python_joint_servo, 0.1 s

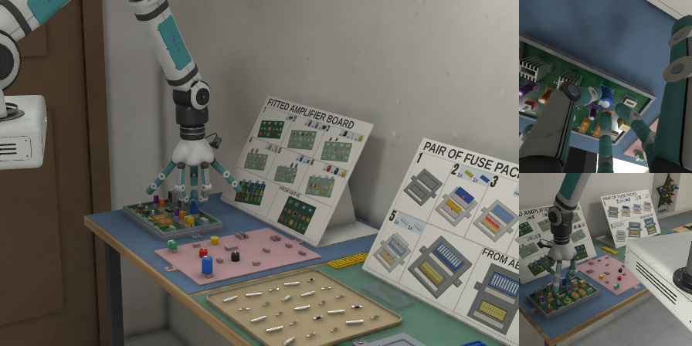R joints -34 49 102 0 29 134, 494 299 56, 0 0 -100, -17 -99 0, 28, tips 0 -22 147, 109 -35 133, 13 18 147, -13 18 147, -108 -35 134. Torso joints 761. Base. Camera 228 -1583 650, 21 94 -27, 98 -22 0
arm.servo_j([-0.601, 0.857, 1.774, 0.002, 0.505, 2.337])
arm.gripper.move(0.028)
arm.move_thumb(0.000, -0.022, 0.147)
arm.move_index(0.109, -0.035, 0.133)
arm.move_middle(0.013, 0.018, 0.147)
arm.move_ring(-0.013, 0.018, 0.147)
arm.move_little(-0.108, -0.035, 0.134)
torso.move(0.761)
base.move(0.000, 0.000, 0.000)

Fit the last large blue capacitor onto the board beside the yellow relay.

arm.servo_j([-0.581, 0.809, 1.818, 0.001, 0.512, 2.272])
arm.gripper.move(0.029)
arm.move_index(0.113, -0.037, 0.129)
arm.move_middle(0.014, 0.018, 0.147)
arm.move_ring(-0.013, 0.017, 0.147)
arm.move_little(-0.111, -0.036, 0.131)
